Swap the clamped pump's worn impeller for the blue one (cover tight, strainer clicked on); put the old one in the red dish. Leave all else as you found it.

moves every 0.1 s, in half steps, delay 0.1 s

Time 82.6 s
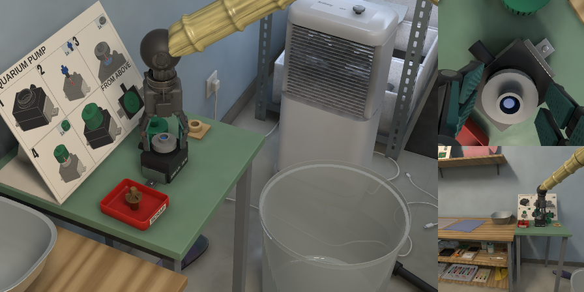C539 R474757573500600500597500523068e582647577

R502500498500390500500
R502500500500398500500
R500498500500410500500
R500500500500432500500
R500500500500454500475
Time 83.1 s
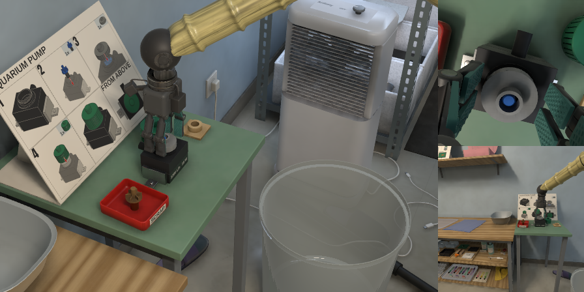C539 R474757573500600500539500592068e584652585

R500500498500474500500
R500500500500490500500
R502500502
hold
R502500502500514500500
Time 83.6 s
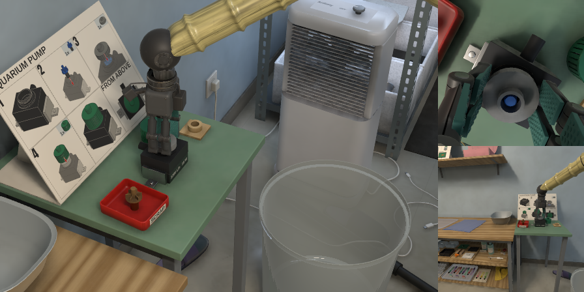C539 R474757573500600500522500597053e584653587

R502500502500534500500
R502500502500556500500
R502500502500578500500
R502502502500594500500
R502502502500606500500
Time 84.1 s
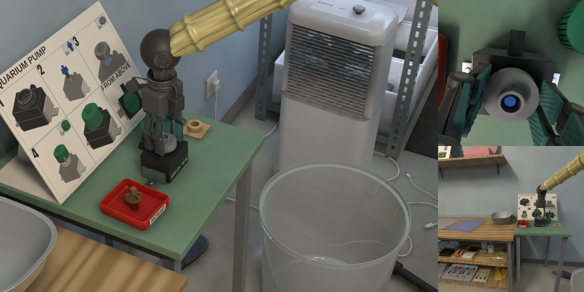C539 R474757573500600500565500576053e583651584

R502500502500610500500
R502500502500610500500
R502500502500612500500
R502500502500612500500
R502500502500612500500
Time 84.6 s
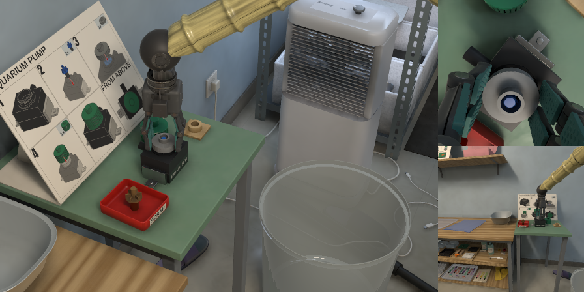C539 R474758573500600500598500483053e582646574

R500500502500612500500
R500500502500612500500
R500500502500612500500
R500500502500612500500
R500500502500610500500
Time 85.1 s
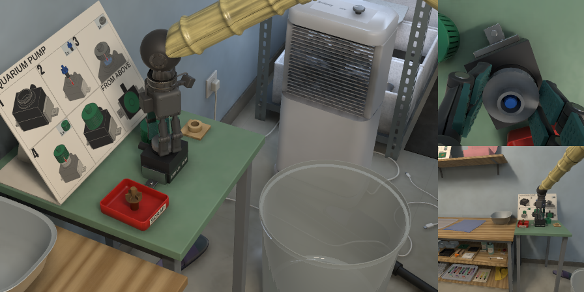C539 R474758573500600500534500406053e580644563

R500500502500610500500
R500500502500610500500
R500500502500610500500
R500500502500610500500
R500500502500610500500
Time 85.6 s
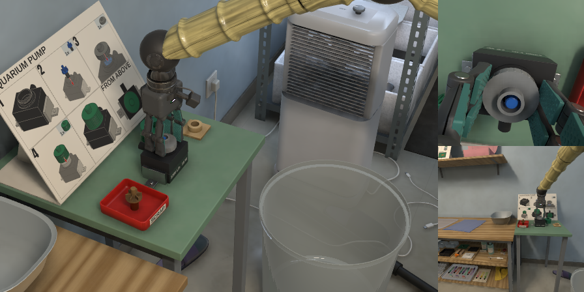C539 R474758573500600500436500423053e578644551

R500500502500610500500
R500500502500610502500
R500500502500610502500
R500500502500602502500
R502500500500592502500
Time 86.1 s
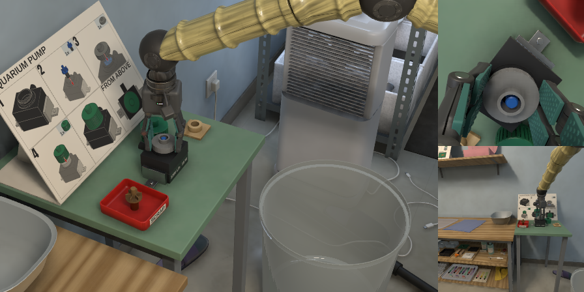C539 R474758573501600500401501517053e576647540

R502500500500576502500
R502500500502564502500
R502500500502550500500
R502500500502536500500
R500500500500524500500
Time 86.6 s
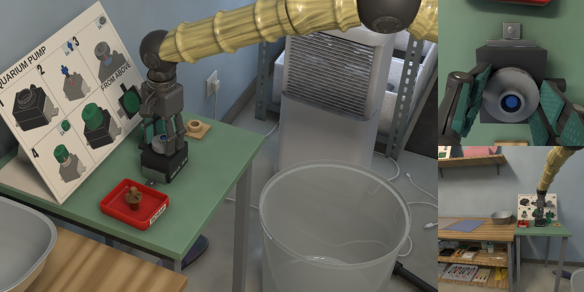C539 R474758573500600500427500568053e575649534

R500500500500514500500
hold
hold
R500500500500508500519
hold
hold
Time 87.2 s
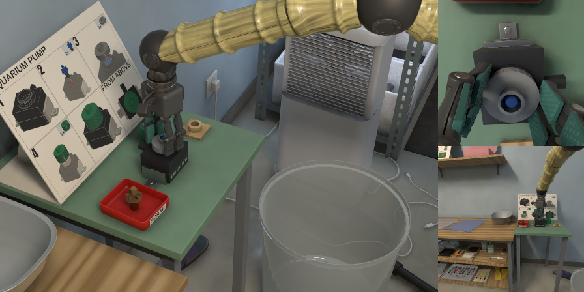C539 R474758573500600500431500572055e575649533

hold
hold
hold
R502474500
R500450504500504502503
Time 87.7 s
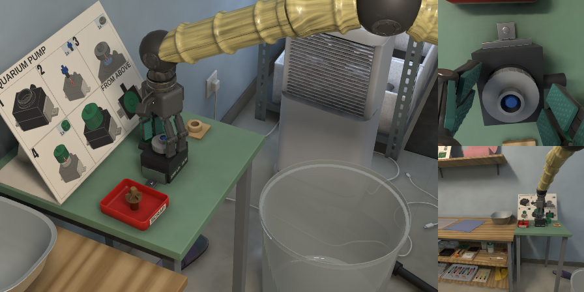C539 R474758573500600500433500574072e575650533

R493440523501520510500
R483450548502542518505
R473476578501568528500
R465496597496586539505
R463506599491590541500
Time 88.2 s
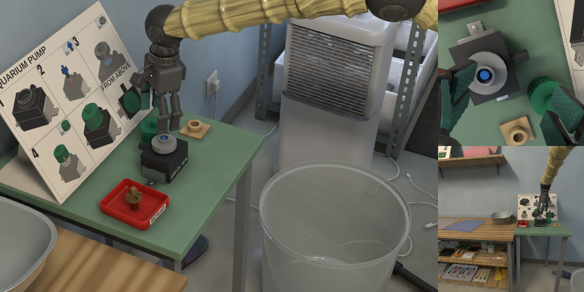C539 R470747583488599503460492591080e577643534

R468508590488582540500
R479520561490560531500
R491528527493536523500
R499520508497518512500
R500506500
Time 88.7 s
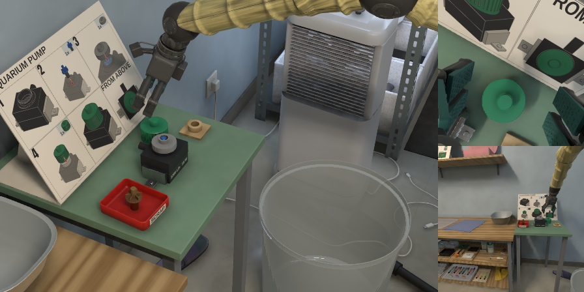C539 R463751602462592510524500597085e577645540

hold
hold
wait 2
R500500498
hold
hold
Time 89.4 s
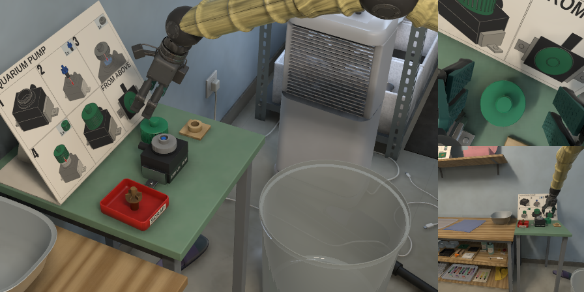C539 R463752602461591511527500596085e577645539

hold
R502516500500500500471
R502534500500500500460
R502540502500500500461
R500534502500500500480
R502530502
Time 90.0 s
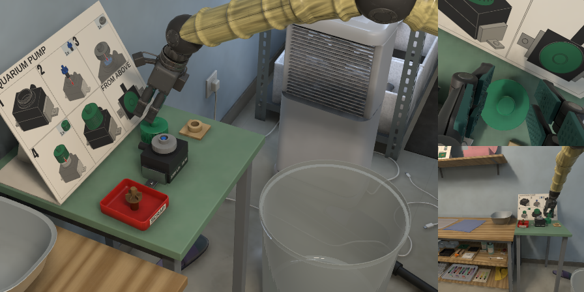C539 R463758602461592511526500596042e575648540

R502526500
R500516500
hold
hold
R500498498500500500460
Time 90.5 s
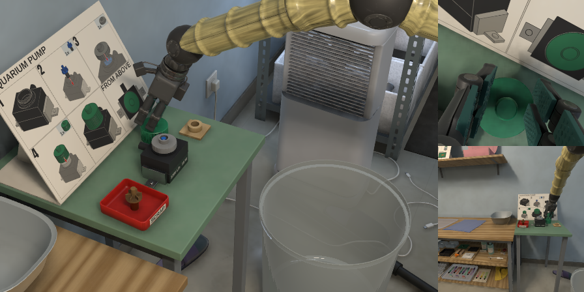C539 R463764602461592511526500596042e574651541

R500498500500500500460
R500500500500500500460
hold
hold
hold
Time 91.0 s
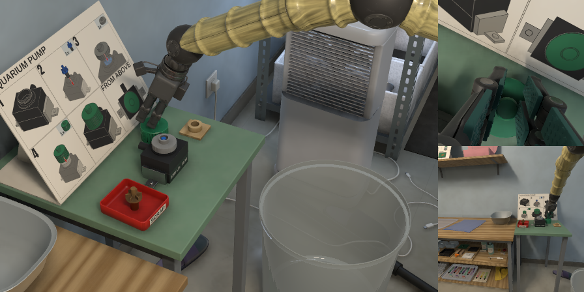C539 R463764602461592511526500596022e574651541

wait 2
R500474500
R500444500
R502412498
R505398491
R509406471500498500500
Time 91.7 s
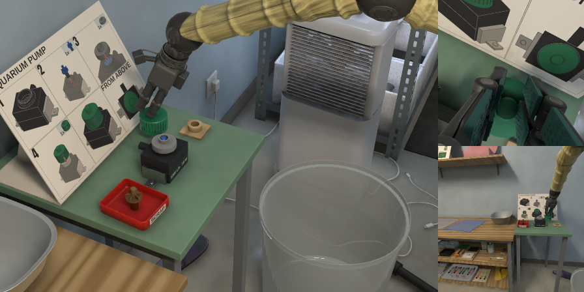C539 R463753602461591511526500596022e576645540

R514426444500494500500
R520454415500490498500e527452436
R527478398500488498500
R529500398500490498500
R525514417500492498500
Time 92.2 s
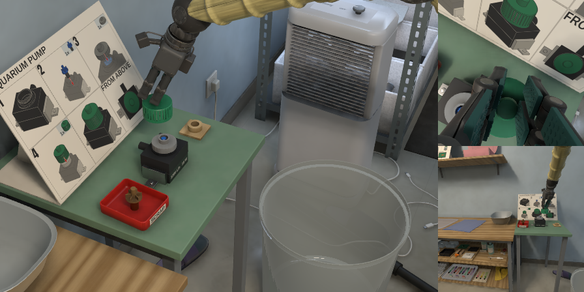C539 R468736585460591508520500598022e584630526

R514530450500494498500
R504538481
R500528496498498500500
hold
hold
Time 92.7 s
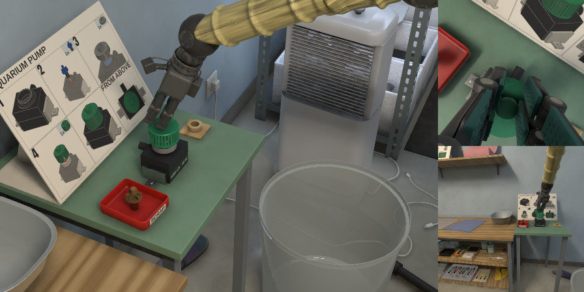C539 R471743573461592506516500599022e585629520

hold
R500502500
R500506500
R502508498
R502510496
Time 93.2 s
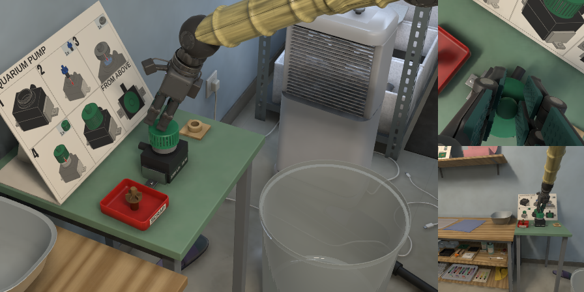C539 R471743573460592506515500599022e585629521

R500510498
R500510500
R500510500
R500510500
R500510498
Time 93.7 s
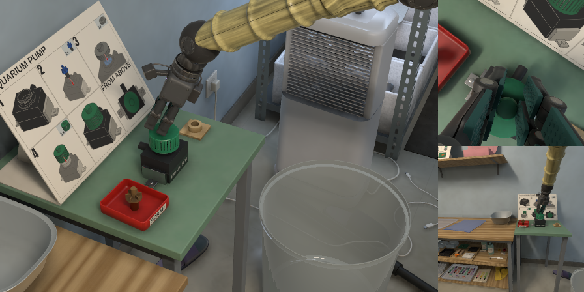C539 R472746573460592506515500599022e585630521

R502510498
R502510500
R500510500
R500514500
R500518500
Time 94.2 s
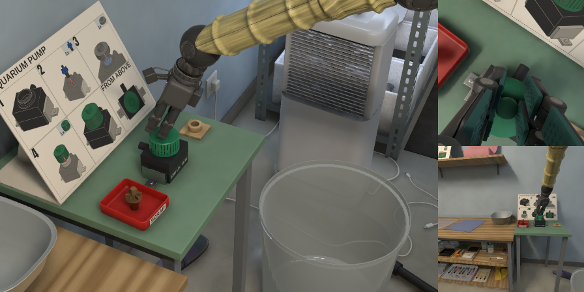C539 R472748573460592506515500599022e584631521

R500522500
R500528500
R500532500
hold
hold
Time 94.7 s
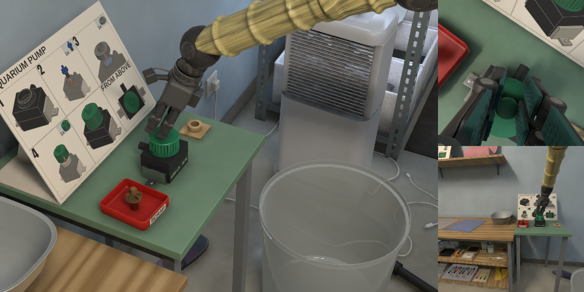C539 R471749573460591506515500599022e584632522

R500522500
R500512500
R500504500
R502496500
R502494500
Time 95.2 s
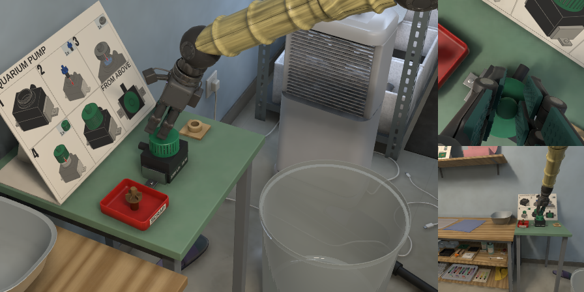C539 R471749573460591506515500599022e584631522

hold
hold
R500496500500500498524
R502498500
hold
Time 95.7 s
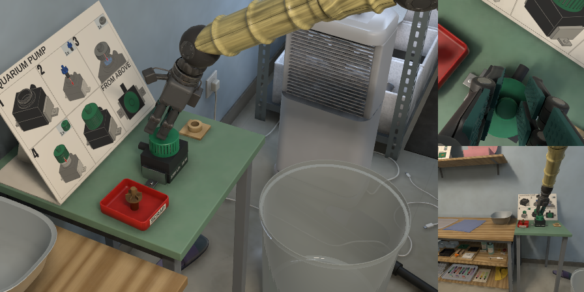C539 R471748573460592506515500599034e584631521

R500502498500500500500
hold
hold
R502500500
hold
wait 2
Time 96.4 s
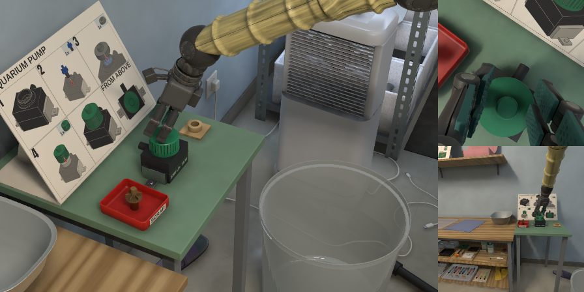C539 R472748573460592506515500599046e584631521

R502474500500500500512
R508448499500500500531
R530428495e536438498
R555424490500500500533e552418498
R575428489e564408501
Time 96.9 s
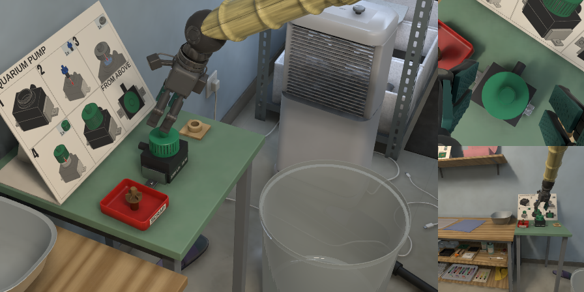C539 R476737572460591506516500599081e588624520

R583442486500500498512e567412506
R571456488e559430503
R551470490e543452503
R526486495
R508496499
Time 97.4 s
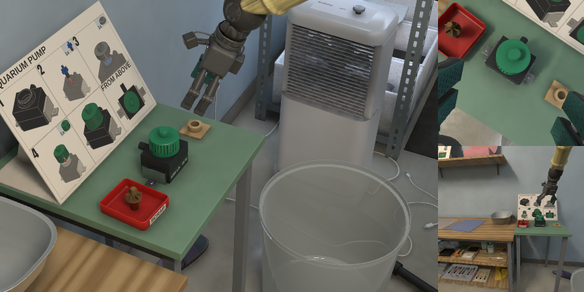C539 R493724569460591507515500599101e604603521

hold
hold
hold
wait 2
R500500502
hold
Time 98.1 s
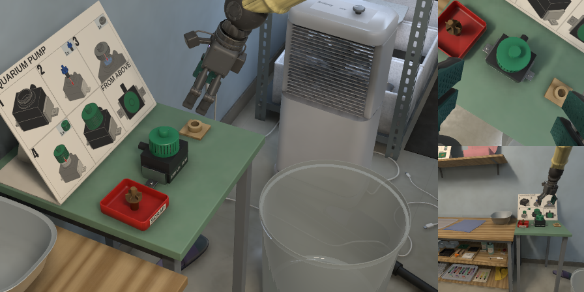C539 R494724569461592506516500599100e605603521

hold
hold
hold
hold
hold
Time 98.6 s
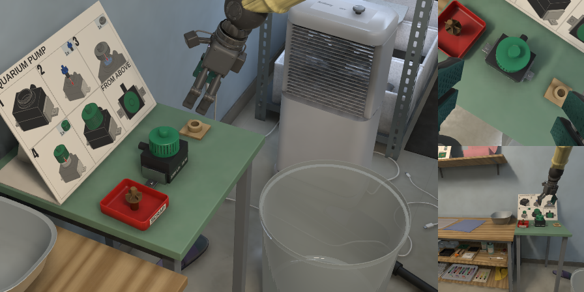C539 R494724570461592506516500599100e605603521

hold
hold
hold
hold
hold
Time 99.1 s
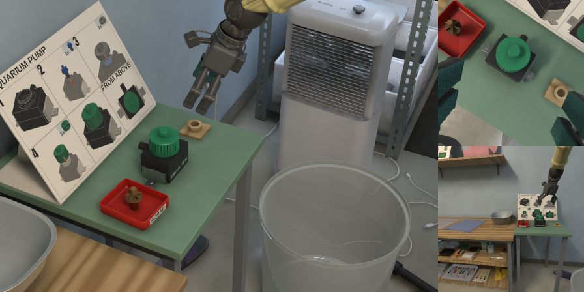C539 R494724570461592506516500599100e605603521

done
